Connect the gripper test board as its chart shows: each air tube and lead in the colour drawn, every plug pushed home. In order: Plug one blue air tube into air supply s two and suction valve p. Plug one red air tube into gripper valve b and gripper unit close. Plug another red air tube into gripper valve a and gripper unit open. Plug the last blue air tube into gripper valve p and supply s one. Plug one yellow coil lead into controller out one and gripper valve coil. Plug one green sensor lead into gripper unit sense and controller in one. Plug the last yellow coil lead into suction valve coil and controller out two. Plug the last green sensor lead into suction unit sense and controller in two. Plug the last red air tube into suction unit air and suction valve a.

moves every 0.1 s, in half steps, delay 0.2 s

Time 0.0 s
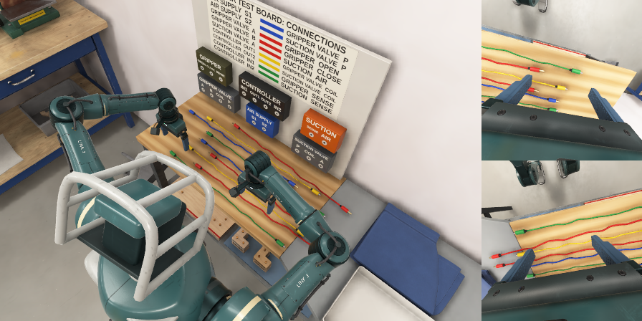C554 R511748387500600499425501566110e555707328 L436747454500600500425500566110e375670416

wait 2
L497500500
L493498503502496501500
L488498504502494501500
L483496503502492501500
L479496502502490501500e485498490
L475496504502488501500e484496488
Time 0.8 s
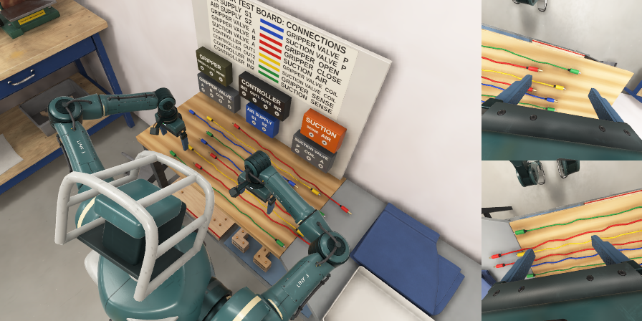C554 R511748387500600499425501566110e555707328 L435746455499600501423499564110e374671415

L472494505504486501500e482498487
L469496505503486502500e478502487
L467498501503484502500e476506485
L466498500502482501500e474508484
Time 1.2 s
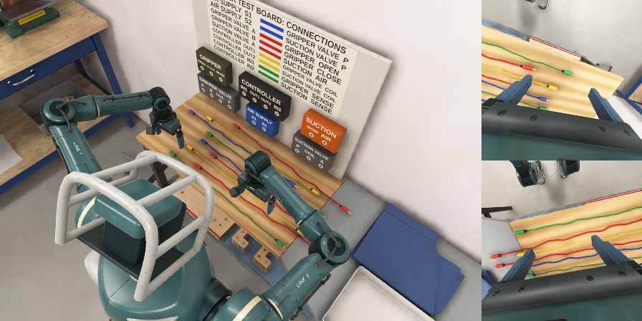C554 R511748387500600499425500566110e555707328 L430745455499600503418497557110e370671413

L466500500503480500500e473512483
L467502498503480500500e473514483
L469506495502480501500
L473508493500478500500
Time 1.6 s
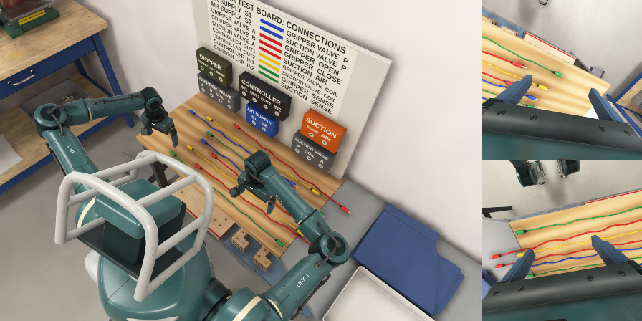C554 R511748387500600499425501566110e555707328 L422745456498600505411496546110e365673409

L476510493501478498500e476524485
L481512489501480498500e476528485
L488514486501480498500e478536489
L495516487500480497500e483536493
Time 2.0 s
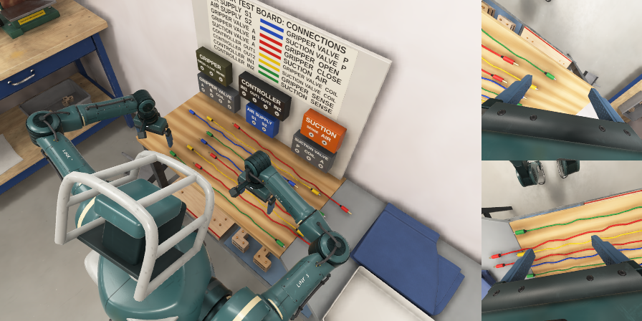C554 R511748387500600499425500566110e555707328 L416746454498600506405496532110e359677406

L502518487500482497500e488536496
L509520484500484497500e491540499
L518518486501486496500e494540501
L523516485501486496500e503536507
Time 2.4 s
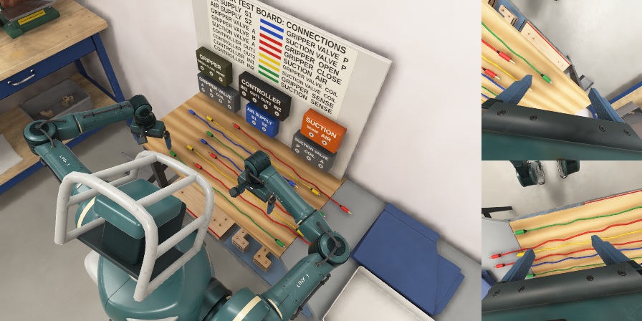C554 R511748387500600499425501566110e555707328 L415750452499600506402498518110e356684404

L529512486501488498500e507534510
L535510486504490498500e512534514
L539508486504492498500e512534514
Re502498501 L543502489504494498500e517528517
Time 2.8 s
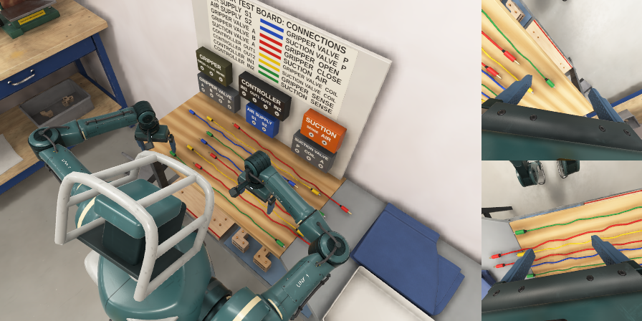C554 R511748387500600499425501566110e555707328 L419753449501600506400500507110e356692405

Re502498501 L546498491507494497500e522520521
L549494493508496499500e524516525
L550490492510496500500e527510527
L546486494512496501500e531508525
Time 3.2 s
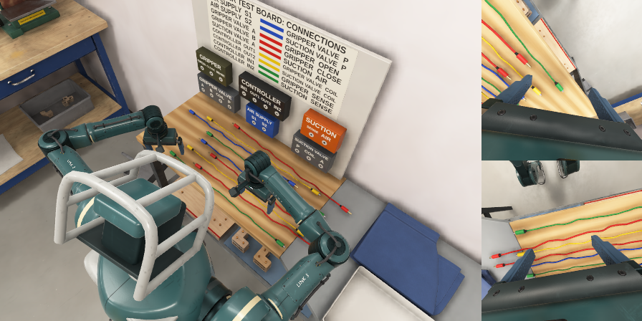C554 R511748387500600499425501566110e555707328 L427754446502600510400502502110e359697409

L542482496513498499500e528502523
L541480497513498499500e528496523
L537478499514498500500e531490522
L534476500516498502500e529488521
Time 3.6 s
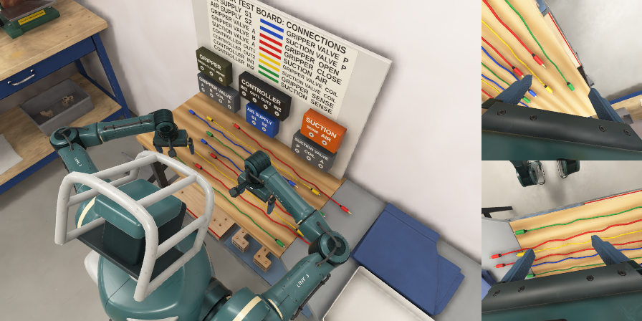C554 R511748387500600499425501566110e555707328 L437752445501598517400501500110e365699414

L529474501516498502500e526484519
L525474503516498502500e523484516
Re500500500 L524474505516498502500e522480513
L521474505514498500500e522480511
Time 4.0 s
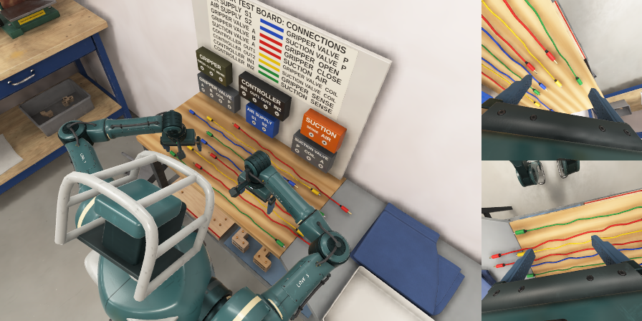C554 R511748387500600499425501566110e555707328 L444747445500596528400501498110e371697418

L517474504514496500500e519478508
L513476502514496500500e519482508
L511476505513498502500e513482506
L508480506512498501500e509480504
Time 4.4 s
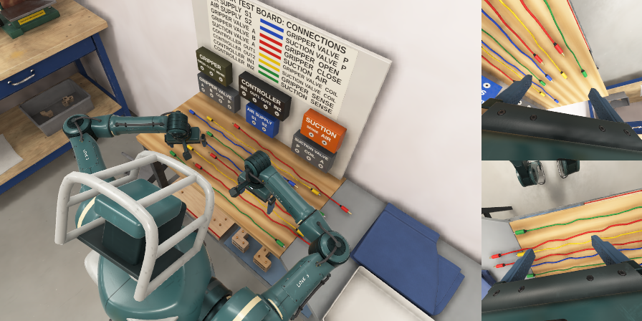C554 R511748387500600499425501566110e555707328 L449741446498592539400500496110e375693420

L507482505510498500500e510482503
L506484502507498500500e508488503
L503488502507498500500e506490502
L503492502
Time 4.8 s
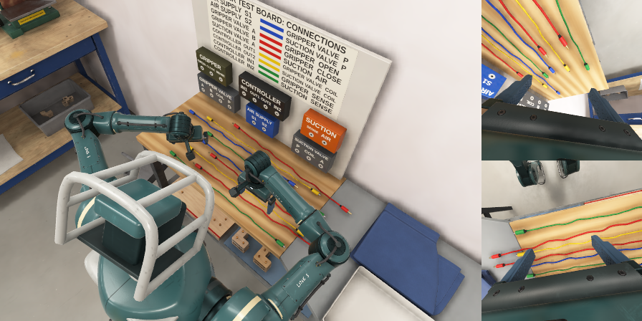C554 R511748387500600499425501566110e555707328 L451737447497588547400500494110e378689422

L502496501503500500500
hold
hold
hold
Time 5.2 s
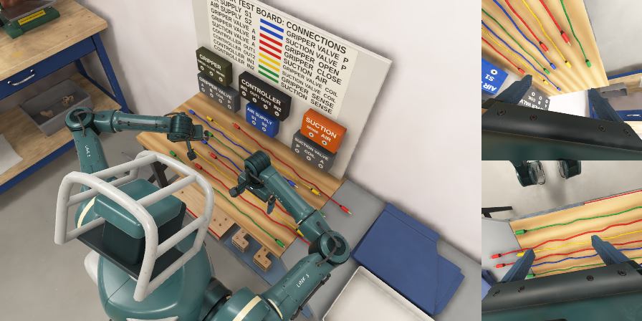C554 R511748387500600499425501566110e555707328 L451735447497587550400500493110e379687422

B501502500
B503508500
B505514500
B507521500
B508526500
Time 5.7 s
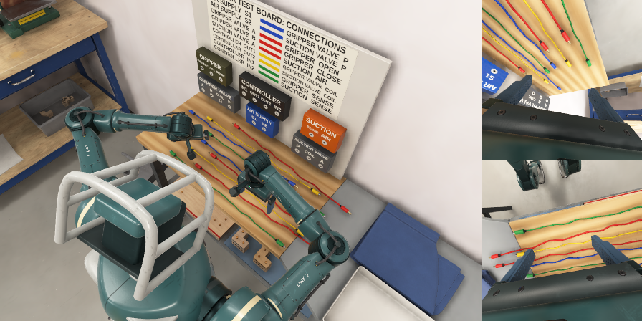C554 R510748388500600500425500566110e555707330 L451734448497587550400500493110e378687423

B510530500
B511533500
B512536500
B512536500
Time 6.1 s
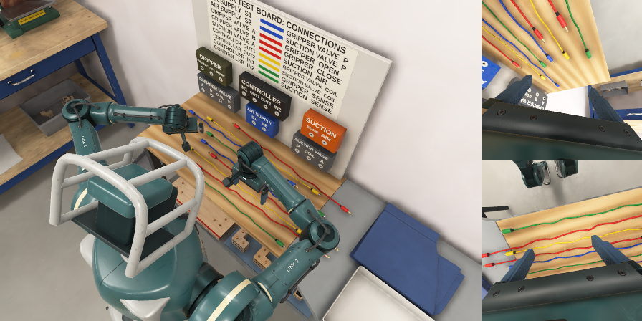C554 R505748397500600499425500566110e549707339 L445735458497587550400500493110e373687432

B511535500
B510533500
B510530500
B509525500
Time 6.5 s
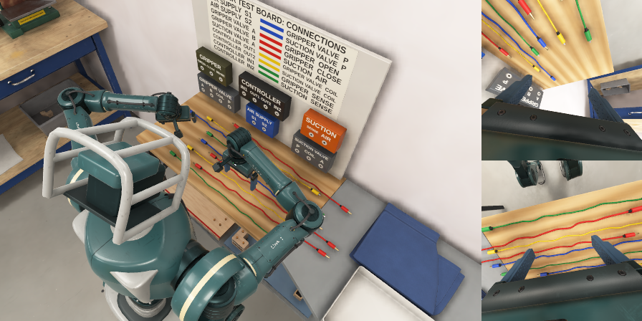C554 R496748411500600499425501566110e541707352 L437735471497587550400500493110e364687446

B507520500
B505515499
B503508500
hold
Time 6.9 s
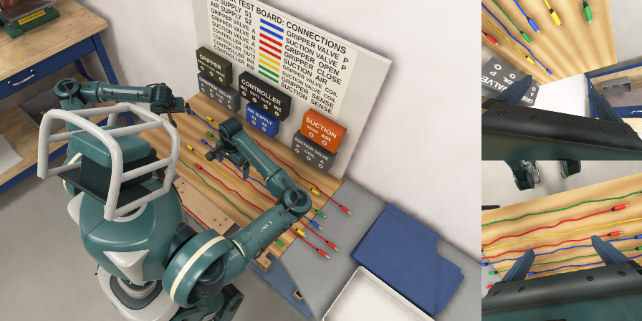C554 R491748422500600499425501566110e535707363 L431735482497587550400500493110e358687456

hold
hold
hold
hold
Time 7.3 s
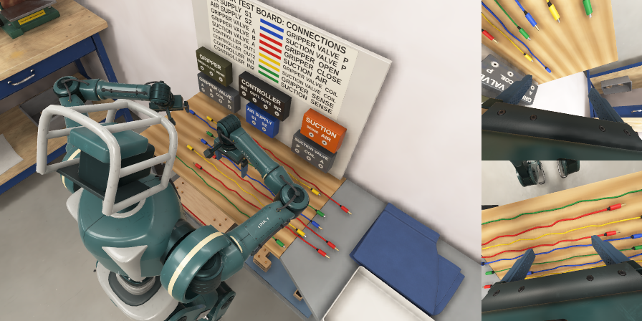C554 R490748423500600499425501566110e534707365 L430735483497587550400500493110e357687458

R514504500502508497500e507490493 L504506508500496500500
R529506501506518495489e519476484 L507514517500492500489
R546510501507528493500e523478477 L510522527500488500500
R555512502509536491482e520496475 L513526534500484500479
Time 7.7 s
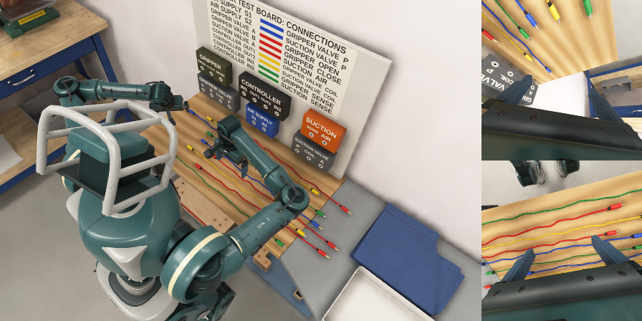C554 R490748423501600500426501567110e535706364 L430735484496587550400500492110e358687458

R558512502508538489500 L514526535500482500500
R556514501508536489486 L514526535500484500485
R559514500506536487500 L513528534500484500500
R558512502506538487485 L514526535500482500485
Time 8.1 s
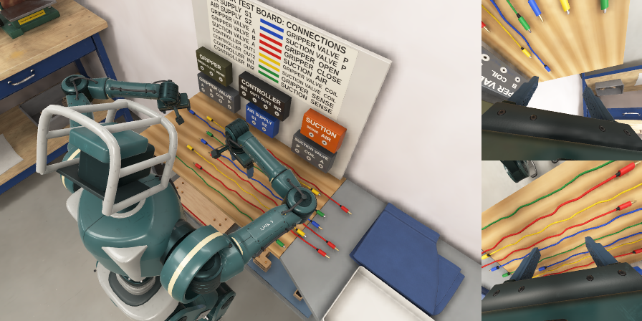C554 R501750424508600505444501583088e539704359 L433740490491587549402500481087e364688461

R558512502505538486500 L514526535500482500500
R556514501505538486485 L513526534500484500484
R555514502503538485500 L511526533501484498500
R555512502503538485485 L513524534501482498485
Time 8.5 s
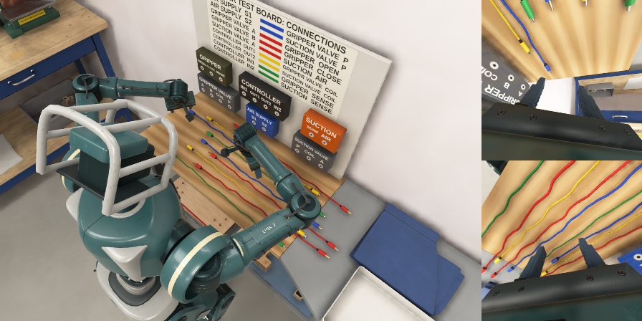C554 R513753424519598506468500595064e541704356 L436746498484587547405500469063e371689463

R553512501500536486500 L514524532500482500500
R553512501500536486485 L514524532500482500485
R550512502500538486500 L512524531502482501500
R549512500498538486494 L512524531502482501493
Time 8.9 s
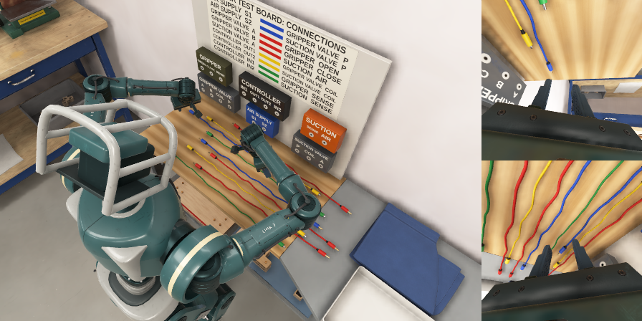C554 R525756424530595501496501600040e541704356 L438751505479587545410500457039e378691465

R549512500498536486500 L512524531500482500500
R548512502498536486500 L512524531501482498500e539510503
R546516501495536487500 L511528530500482500500e542508500
R543522499495534487500 L507532527500482500500
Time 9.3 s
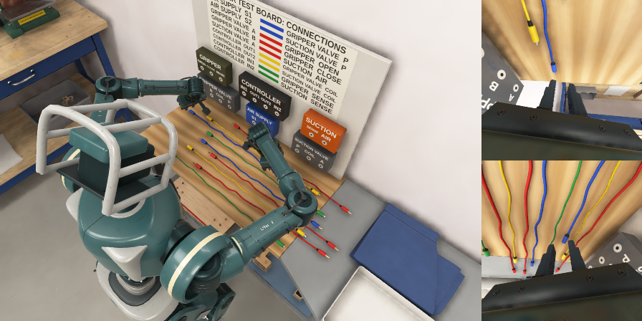C554 R536759425539592490523500597026e539705359 L441756512472587541417500445023e387694466

R537530497495528489500 L504538525500486500500
R528534495497520493500 L499540519500490500500
R514524498498512496500 L497526510501494498500
R504510501
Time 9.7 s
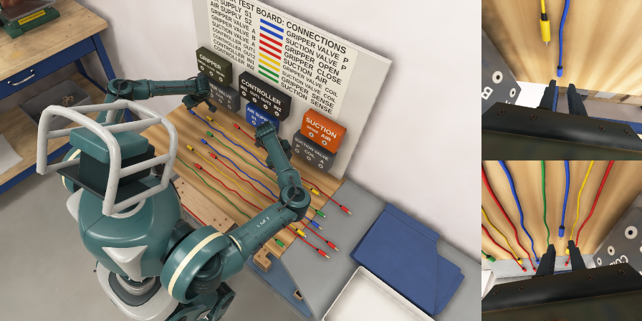C554 R545763425543587477546500589026e535707363 L442763518467587537424499435023e395697466

hold
hold
R504508498 L498506506
R505516496 L495516511
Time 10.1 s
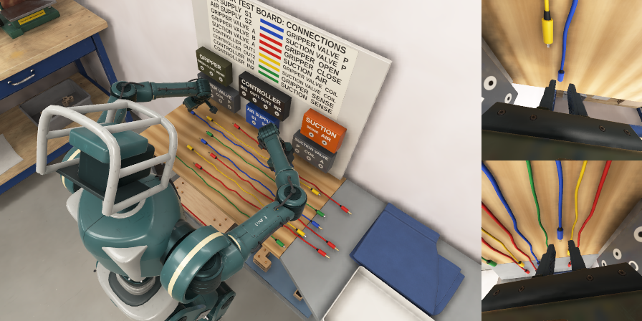C554 R546766424543586474551500586026e534708365 L442766519467587537426500433023e396699466

R508528496502500501500 L491528516499500502500
R508536496502502501500 L490534517
R505536496 L495534511502498501500
R501530498 L498530506
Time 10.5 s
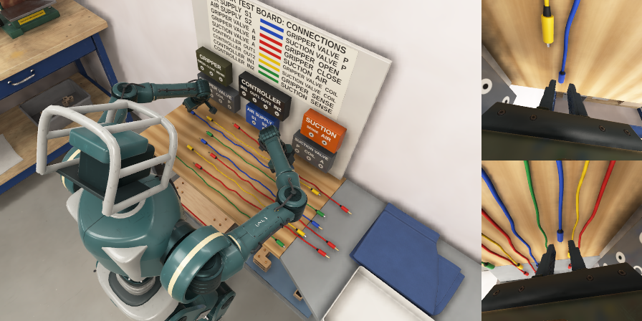C554 R547770424543587475551500586026e534710364 L441769521466587537426500433023e397701465

R500522500 L499522502500500500500
R500514500 L500514500
R500506500 L501508498
hold
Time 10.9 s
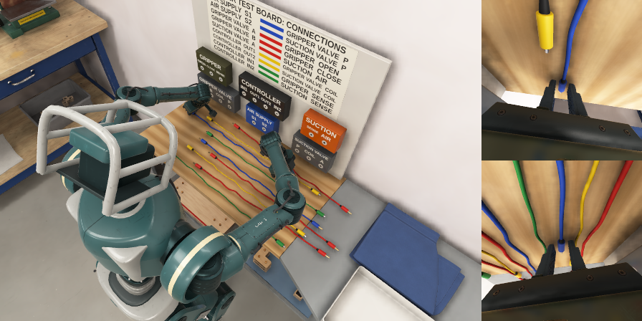C554 R548776423542587475552500586026e533713364 L440776523465586537427500432023e399704465

hold
R502502501500500500474 L501508498498500499477
hold
hold
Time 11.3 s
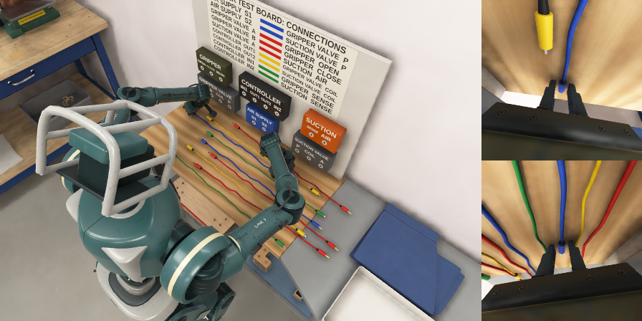C554 R548777423543587475551500586026e533713364 L440776523466586537427500432023e399704465

hold
hold
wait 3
R502478501500498500500 L503482500500504500500
R502450501501494498500 L506454499500508500500
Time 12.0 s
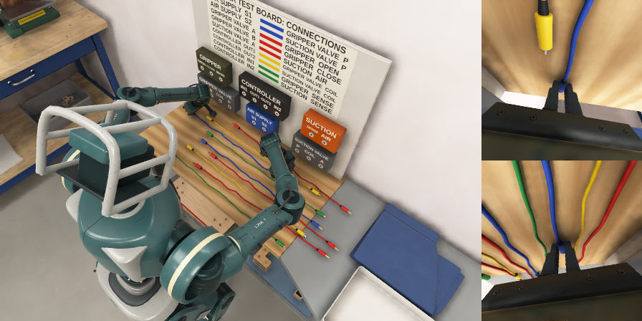C554 R548777423543587475551500586013e533713364 L440776523466586537427500432012e399704465

R504426501501482498500 L516426492501518498500e478454507
R507420500504472498500 L528418481502530497500
R509424501504466498500 L541424473502536497500
R508434506504464498500 L546434469501538496500
